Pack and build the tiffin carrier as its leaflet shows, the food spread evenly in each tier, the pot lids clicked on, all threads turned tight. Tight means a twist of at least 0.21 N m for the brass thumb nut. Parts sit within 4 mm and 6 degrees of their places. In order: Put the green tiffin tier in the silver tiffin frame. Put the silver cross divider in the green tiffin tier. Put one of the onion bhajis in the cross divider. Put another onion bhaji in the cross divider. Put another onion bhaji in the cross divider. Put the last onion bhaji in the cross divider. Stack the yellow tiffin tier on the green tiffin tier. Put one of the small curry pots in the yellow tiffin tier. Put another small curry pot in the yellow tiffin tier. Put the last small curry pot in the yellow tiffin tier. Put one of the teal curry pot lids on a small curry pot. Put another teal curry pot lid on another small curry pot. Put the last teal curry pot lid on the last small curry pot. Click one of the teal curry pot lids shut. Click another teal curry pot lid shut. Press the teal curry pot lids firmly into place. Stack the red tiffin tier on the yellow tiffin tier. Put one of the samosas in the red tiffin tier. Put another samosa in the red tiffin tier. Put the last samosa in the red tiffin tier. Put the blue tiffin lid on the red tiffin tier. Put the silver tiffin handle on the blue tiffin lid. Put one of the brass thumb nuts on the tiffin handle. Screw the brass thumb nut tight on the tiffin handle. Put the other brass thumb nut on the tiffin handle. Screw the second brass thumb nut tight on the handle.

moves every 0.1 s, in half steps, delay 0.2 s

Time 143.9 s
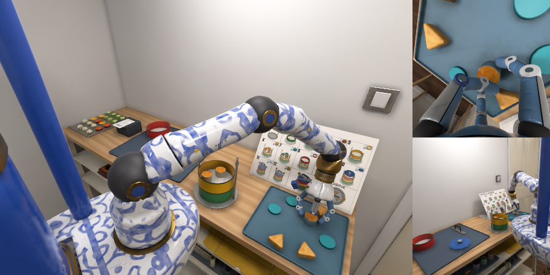C530 R591658373483595473551532580048t500523614i532518647m468519647e532558373

Rt500499499i494496499m506496499
Ri493496499m507496499
Rt500500499i492497498
Rt500500498i490498498
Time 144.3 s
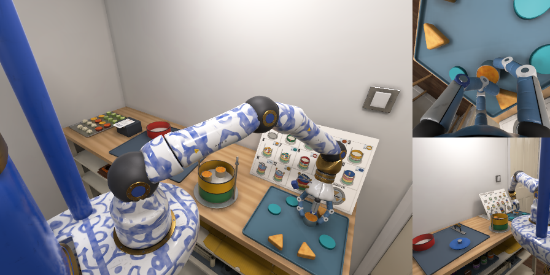C530 R591658373483595473551532580041t500522612i528515648m472515648e532558373

Rt500501498i489500498
Ri488501497
hold
R500494500
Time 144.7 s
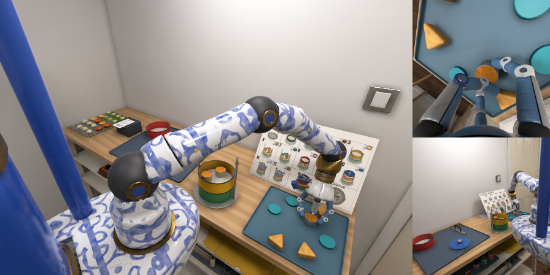C530 R591658373483595473551532580040t500523610i526514648m471514648e532558373

R498470501500498500500
R494440502
R483412505502494499500e470432504
R472396510502490499500
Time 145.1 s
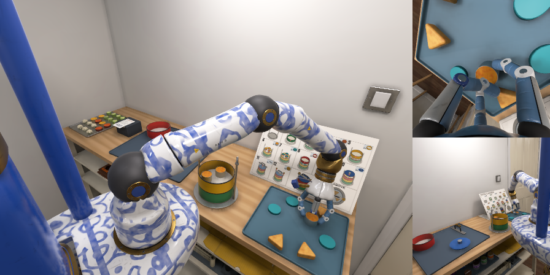C530 R591654373483595473550532580041t500523610i525516647m470514648e531554373

R459392516502486499500
R452396520502482501500
R439404526502478501500
R429412529501474502500
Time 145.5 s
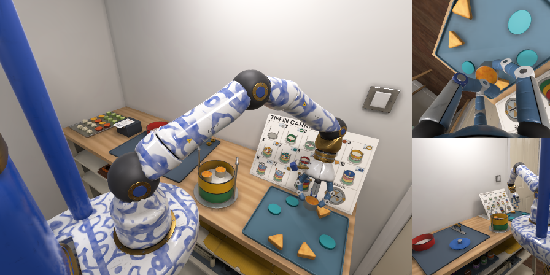C530 R585633375486595473544530585041t500523610i525516647m470513648e520535373

R421418531501470502500
R416424534502468501500
R410434536502466501500
R405442538500464500500
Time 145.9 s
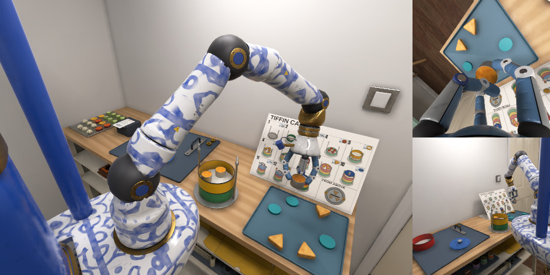C530 R573617381491596472529529591041t500523610i525516647m470513648e508522372

R403452540498464501500
R403462540499464502500
R405470540499464502500
R403476540498462501500
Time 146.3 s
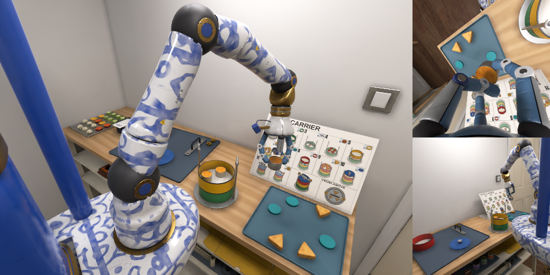C530 R554604389500596472505528596041t500523610i525516647m470513648e491509368

R403484540498462501500
R405492538496464501500
R407506537496466501500
R414526535496468501500
